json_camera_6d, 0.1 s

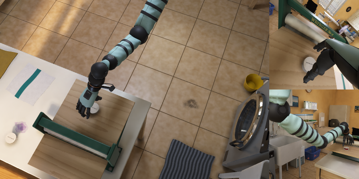R -210 89 1250, 0 39 92, -57 76 -32, 96, tips 15 -12 123, 26 105 125, 5 106 125, -16 106 122, -40 102 103. Base. Camera 1241, 0 -39 -92
{"arm": {"position": [-0.210, 0.089, 1.250], "rotation": [0.819, 0.529, -0.221, -0.573, 0.756, -0.317], "gripper": 0.096, "thumb": [0.015, -0.012, 0.123], "index": [0.026, 0.105, 0.125], "middle": [0.005, 0.106, 0.125], "ring": [-0.016, 0.106, 0.122], "little": [-0.040, 0.102, 0.103]}, "base": [0.000, 0.000, 0.000]}

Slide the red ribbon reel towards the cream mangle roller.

{"arm": {"position": [-0.210, 0.096, 1.268], "rotation": [0.820, 0.529, -0.220, -0.573, 0.756, -0.316], "gripper": 0.087, "thumb": [0.015, -0.004, 0.124], "index": [0.025, 0.097, 0.126], "middle": [0.005, 0.098, 0.125], "ring": [-0.015, 0.098, 0.122], "little": [-0.039, 0.096, 0.106]}, "base": [0.000, 0.000, 0.000]}
